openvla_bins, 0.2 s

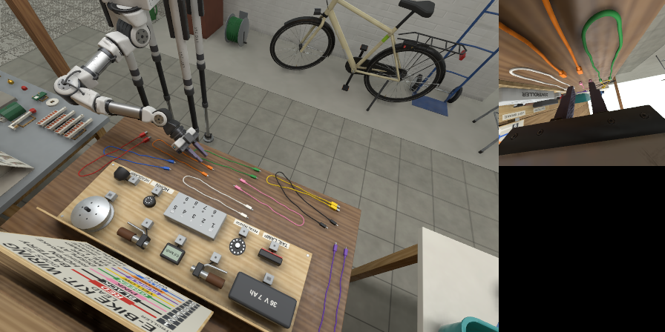R -203 -39 974, 65 70 30, 49 -69 53, 27. Base. Camera 1658, 9 -56 -83

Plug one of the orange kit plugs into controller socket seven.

139 145 141 128 128 128 61 128 128 128
